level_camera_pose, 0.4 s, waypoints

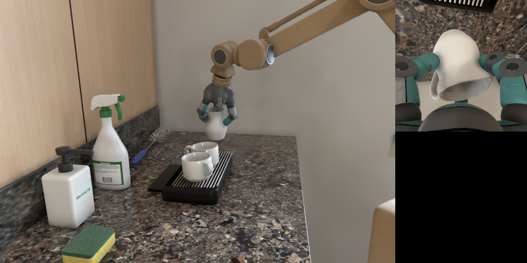R 54 246 1085, -14 94 32, -80 -30 52, 57, tips 0 -42 118, 32 19 119, -32 19 118. Camera 404, -1 27 96, 100 3 0
R514562521486594532420470552057t500500500i500500500m500500500

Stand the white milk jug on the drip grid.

R509561501487594531419472552042t500520491i473484480m527487483
